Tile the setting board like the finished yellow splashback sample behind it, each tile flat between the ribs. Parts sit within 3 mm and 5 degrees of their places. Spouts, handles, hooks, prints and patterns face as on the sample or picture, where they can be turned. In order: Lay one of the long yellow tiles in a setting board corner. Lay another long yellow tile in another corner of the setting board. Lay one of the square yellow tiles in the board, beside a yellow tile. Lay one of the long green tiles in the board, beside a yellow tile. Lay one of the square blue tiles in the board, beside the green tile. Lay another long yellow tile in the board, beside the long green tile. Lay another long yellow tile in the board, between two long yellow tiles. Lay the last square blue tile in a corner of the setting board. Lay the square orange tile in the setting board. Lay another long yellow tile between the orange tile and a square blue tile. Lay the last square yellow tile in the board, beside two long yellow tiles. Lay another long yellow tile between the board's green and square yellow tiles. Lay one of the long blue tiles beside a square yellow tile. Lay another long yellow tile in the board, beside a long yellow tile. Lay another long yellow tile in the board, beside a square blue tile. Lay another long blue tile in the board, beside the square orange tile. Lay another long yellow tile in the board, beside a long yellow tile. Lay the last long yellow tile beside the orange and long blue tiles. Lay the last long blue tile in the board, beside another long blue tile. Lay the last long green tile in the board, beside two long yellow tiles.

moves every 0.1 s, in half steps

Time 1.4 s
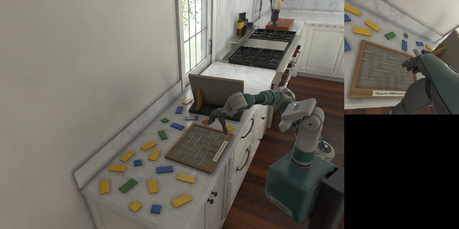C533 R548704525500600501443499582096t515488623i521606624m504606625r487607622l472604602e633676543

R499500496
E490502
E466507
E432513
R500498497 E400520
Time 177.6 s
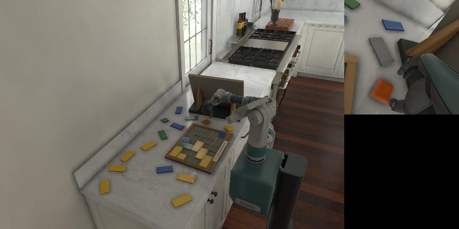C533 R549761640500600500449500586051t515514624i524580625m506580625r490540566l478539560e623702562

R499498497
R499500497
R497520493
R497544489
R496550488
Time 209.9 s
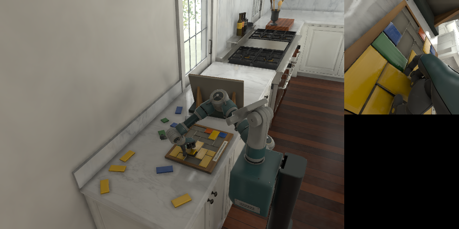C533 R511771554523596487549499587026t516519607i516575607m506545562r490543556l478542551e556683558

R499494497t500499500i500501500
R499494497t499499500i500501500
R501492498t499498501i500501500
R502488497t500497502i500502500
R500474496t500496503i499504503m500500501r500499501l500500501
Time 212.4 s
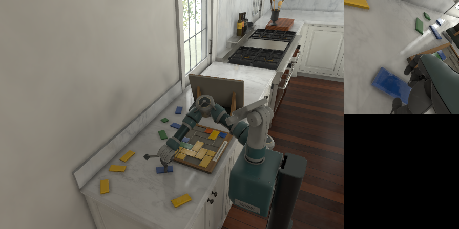C533 R475770524500600500490500600033t516514609i515581611m506543574r490540566l478539560e534682543

R500540504
R501526503
R501514498
R502506497
hold
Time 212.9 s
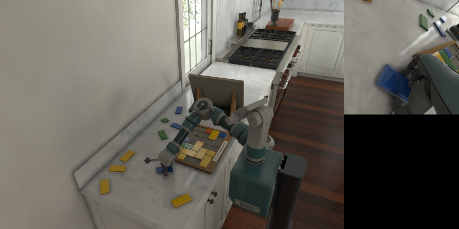C533 R474776525500600501490499600033t516514609i515580610m506543574r490540566l478539560e533685543

R502506497498500499500
hold
Rt501503498i501497498
Rt501505498i501495498
Rt501505498i501494498
Rt500503499
Rt500501499i500499500
Rt500506499i501495499m500500498r500500499l501500499
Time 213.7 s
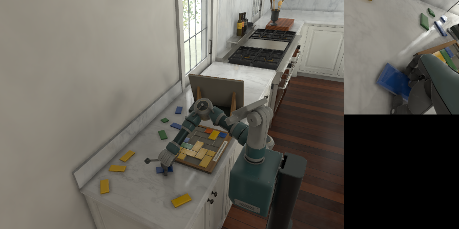C533 R474777525500600500490500600027t516518607i516576607m506543574r490540566l478539560e533686543

Rt501511497i502489497m500500497r500500497l501500497
Rt501515496i502486495m500500497
R501496498m500500497r500500497l501501497
R501482498i502486496m500500497r500500497l501501497
R501460498m500500497e509476501
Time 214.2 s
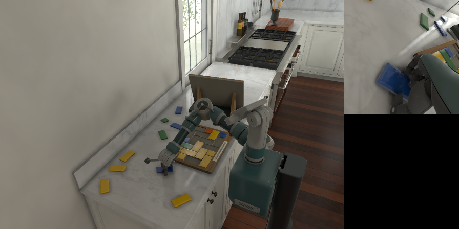C533 R475776525500600500490500600025t517520607i516576607m506543570r490540562l479540555e534685543

R509438501500502500500m500500497r500500497l500500498e519460504
R519426507501504498500e526452507
R545432522502512497500m500500497r500501497l500500498e541458520
R570450535501518494500
R587474546499522490500m500500497r500501498l500501498
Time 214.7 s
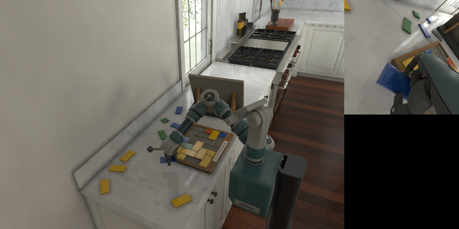C533 R483760529502600500498500600025t517520607i516576607m506543565r490540558l479540552e543674547

R591492550500522488500
R591500550500524488500
R592500549499524490500m500501499r500501499l500501499
R592498549499524490500e571502534
R594498550499524490500e576500529
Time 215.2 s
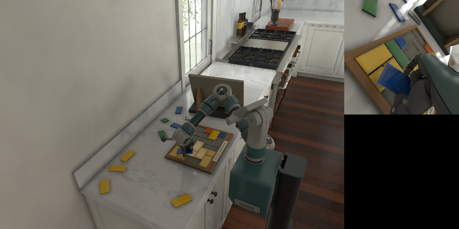C533 R508759544511599498520500598025t517520607i516576607m506544563r490541556l478541551e561674557

R594500550497524489500m500501500r499502499e579502527
R594500550497524489500
R591500550497524489500
R591500550496522491500
R585506545496520491500
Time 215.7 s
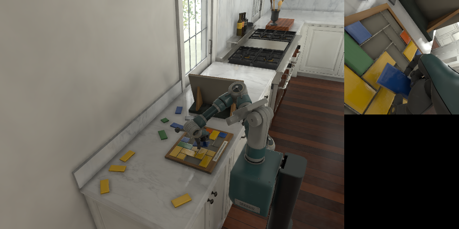C533 R534759557519598491541501591025t517520607i516576607m506545563r490543556l478542550e584677564

R573512537498518492500
R548524525499514495500e549538511
R525528513
R510520503501502498500
hold
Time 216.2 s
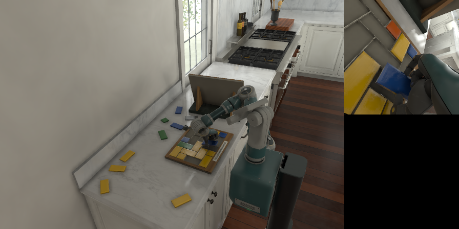C533 R545765564522597487550500587025t517520607i516576607m506545563r490543556l478542550e595684566

hold
hold
R501510494501500498500
R502522489499500497500
R501522491
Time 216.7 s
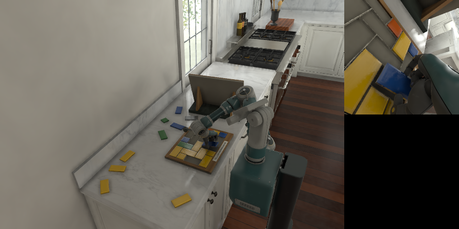C533 R545767563523597488550500587025t517520607i516576607m506545563r490543556l478542550e593684566

R500516496
R501512498
R498508499e501514503
hold
hold
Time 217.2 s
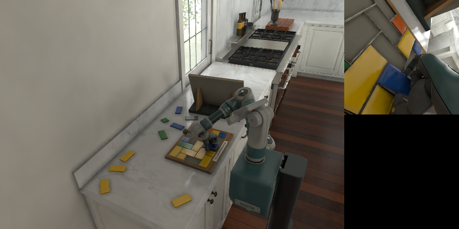C533 R545771563523596487550500587025t516520607i516576607m506545563r490543556l478542550e592687567

hold
Rt501510497i502489496
R499496497t500504499i500496499
Rt500499500i500501500
R499494497t499499500
R501492498t499498501i500502500
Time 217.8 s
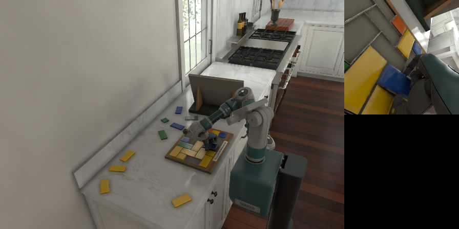C533 R545770563523597487550500587028t516519607i516577608m506545563r490543556l478542550e592686567

R502488497t499497501i499502501
R500476496t500496503i499503503m500499502r500499501l500499501
R497464489t500497502m500499505r500499502l501497503
R488456469500492500500t500498501m500498507r500498506l500499504
R478458447502486501500m500499507r500499504l501499503
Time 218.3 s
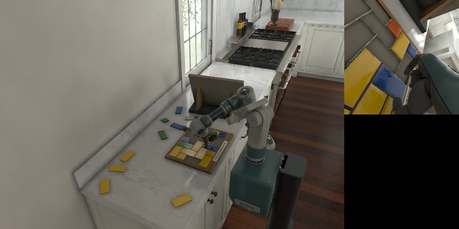C533 R544763560523597488548500588033t515514609i515581610m506544568r490541559l478539553e593684566

R464472424504480505500m500500506r500499507l501500505
R455486412503474507500
R454496407503472507500r500499503l500500504e422476486
R455498405502474508500r500500502l500500502e416478480
R456500403500474507500r500500501e412484475
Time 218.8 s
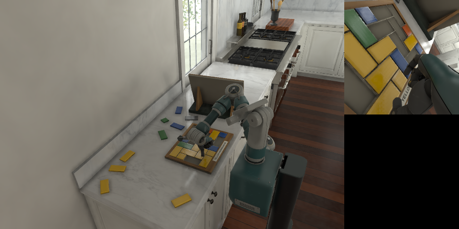C533 R532759539519598496527499596033t515514609i515581610m506544574r490540565l478539559e574678563

R457500404500474507500
R456500406500472507500
R455498405500472507500
R455498405500474507500
R455500405499474509500e417490445
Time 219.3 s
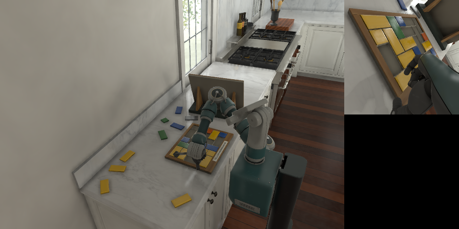C533 R520759514513599501502499600033t515514609i515581610m506544574r490540566l478539559e549676552

R455500405498472508500e421470429
R456498406498472508500e429470424
R455498408498474508500e437484429
R455500408498474508500e442502434
R455500408498472508500
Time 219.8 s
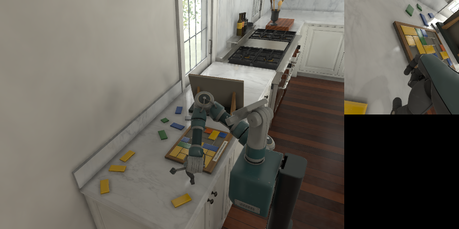C533 R508759490506600502478500597033t515514609i515581610m506544574r490540566l478539559e529671532

R457500409498472508500
R460506415498476508500
R466516428497480505500
R478526452498486503500e472536473
R488530477498492503500e481550496
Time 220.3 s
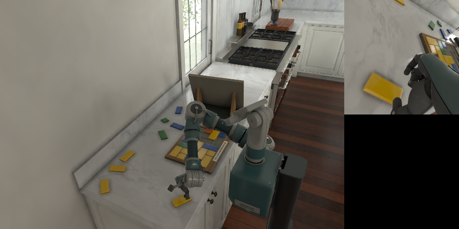C533 R498762470501600501458500591033t515514609i515581610m506544574r490540566l478539559e519676518

R496520491e491536504
Re498514503
hold
hold
hold
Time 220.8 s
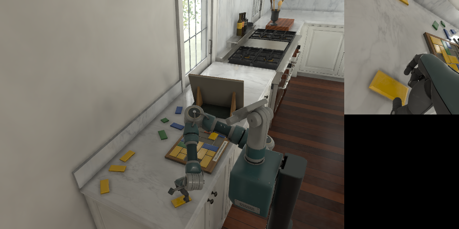C533 R497765469500600500457500590033t515514609i515581610m506544574r490540566l478539559e517681518

hold
R502502501
hold
hold
hold
R499524497e494540510
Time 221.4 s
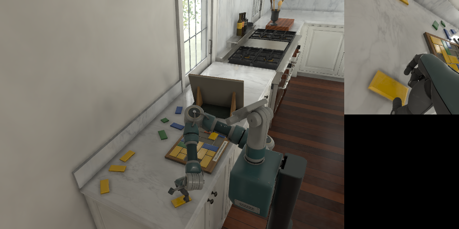C533 R497765469500600500457500590033t515514609i515581610m506544574r490540566l478539559e517681519

R499548497500498500500e490566513
R500552500501496498500e492566509
R500540500e496544507
R501526498e498532503
R502516497e500526504
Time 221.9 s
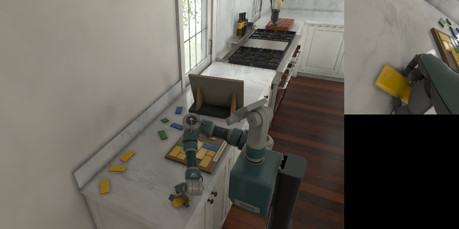C533 R497776469501600500455500590033t515514609i515580610m506544574r490540566l478539559e516695520

Re501520503
Rt500499500
R501506498500500500500
Ri500499501
Rt501503498i501496498
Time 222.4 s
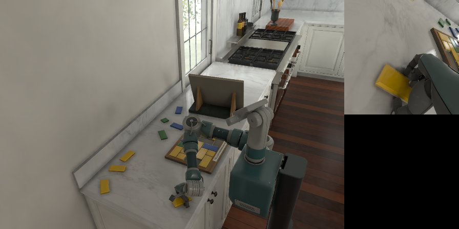C533 R497776469500600500456499590033t515514609i515580610m506544574r490540566l478539559e516697521

Rt501505498i501494498
Rt501505498
Rt500499500i501495500
Rt500502500i500497500
Rt500508499i501493498m500500498r500500498l501500498
Rt501514497i502488496m500500497r500500497
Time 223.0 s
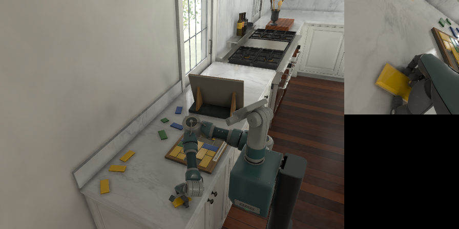C533 R497777469500600500455500590027t516518607i516575607m506544573r490540566l479539559e516697521

Rt501515496i502487495m500500497r500500497l501500497
R501498498t501515496i502486495m500500497r500500497
R501482498m500500497r500500497l501500498
R503462499m500500497r500500497l500500498
R505440508m500500497r500500497l500500498e513450510
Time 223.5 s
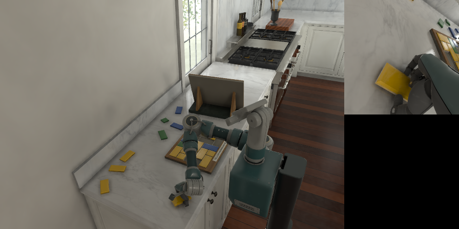C533 R497773469500600500456500590025t516519607i516575607m506544568r490540561l479539555e516695522

R509428520500502500500e524420519
R519434546499504497500m500500497r500501497l500501498e541424541
R527452575500506496500e557454572
R532476594500506496500e569472584
R533492600500506496500t501514496m500501498r500501499l500501499e577458574
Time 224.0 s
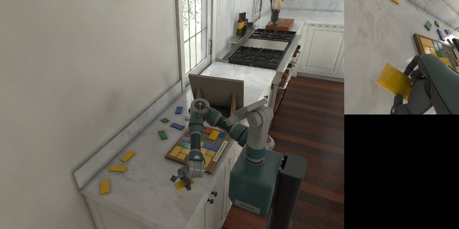C533 R502759485502600500459501591025t516519607i516575607m506544564r490541557l478540552e528680535

R536498599499506495500e583462567
R537498597501506494500e589480573
R537498597501504494500r500501499l500501499e596496572
R540498597501502494500e605508570
R543498596501498494500e616516568
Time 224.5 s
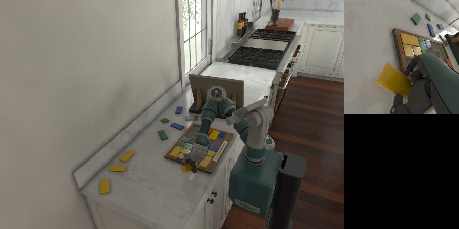C533 R512759512508600499463504593025t516519607i516575607m506545563r490542556l478542551e553675554

R548500594503492495500e625518557
R553500590503488495500e634516546
R555498587503484495500e647534540
R559498585505480496500e664560531
R563500585505476496500e672580513
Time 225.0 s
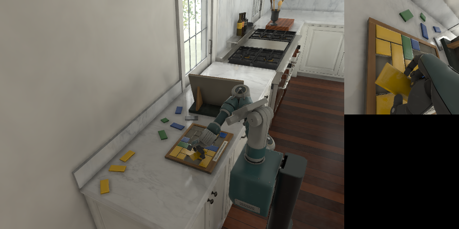C533 R526759536512599502452504588025t516519607i516575607m506545563r490542556l478542551e591683566

R567500583506472494500e680588492
R569500579508470495500e680588469
R573500577508468495500e672586443
R573498577508466495500e658578425
R572498578508466498500e638572411
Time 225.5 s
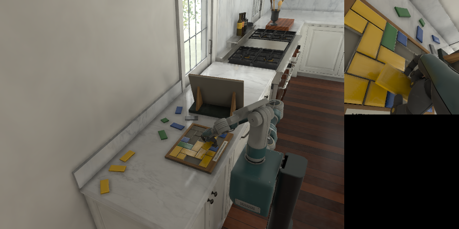C533 R544759558515598511430502571025t516519607i516575607m506545563r490542556l478542551e635705556

R570500577508466498500e614562408
R567506571508470498500
R557512560507474500500
R537524539505482499500
R519528519503490499500
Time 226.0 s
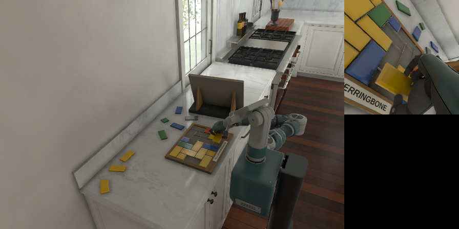C533 R560762576512597521414500552025t516519607i516575607m506545563r490542556l478542551e656715538

R506520506
hold
hold
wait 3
R498498496
hold
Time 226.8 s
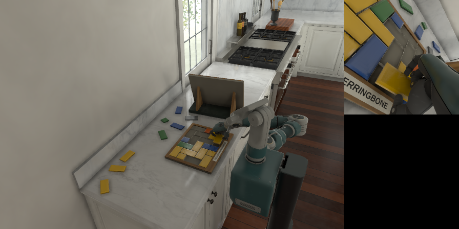C533 R561765577512597521414500550025t516519607i516575607m506545563r490542556l478542551e657715537

R498498496
hold
hold
R498510496502498497500
R496520495503498495500
R495522497
